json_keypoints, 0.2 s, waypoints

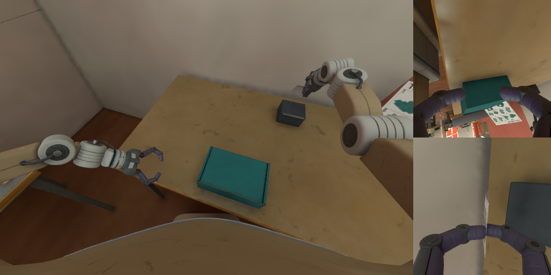R 695 -472 190, 64 -23 -73, -69 25 -68, 0, tips 0 -2 128, 0 9 133. L 331 178 77, 12 -72 -69, 97 -6 23, 44, tips 0 31 130, 0 -29 130. Base. Head 0 55. Camera 92 0 632, 57 0 -82, 0 -100 0
{"right": {"points": [617.9, -444.4, 277.5, 701.8, -474.1, 196.4, 688.0, -469.2, 182.8], "thumb": [0.0, -2.0, 127.6], "index": [0.0, 9.4, 133.4]}, "left": {"points": [316.2, 264.0, 160.0, 361.5, 176.2, 84.7, 299.8, 180.1, 70.0], "thumb": [0.0, 30.7, 129.9], "index": [0.0, -29.4, 130.3]}, "base": [0.0, 0.0, 0.000], "head": [0.000, 0.961]}

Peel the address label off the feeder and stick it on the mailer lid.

{"right": {"points": [608.7, -441.5, 285.0, 696.4, -472.2, 208.3, 683.0, -467.3, 193.8], "thumb": [0.0, 5.0, 123.1], "index": [0.0, -6.6, 123.9]}, "left": {"points": [315.2, 263.2, 160.1, 360.6, 175.8, 84.9, 299.8, 179.8, 69.6], "thumb": [0.0, 30.1, 129.4], "index": [0.0, -29.7, 130.4]}, "base": [-0.7, -0.3, 0.000]}
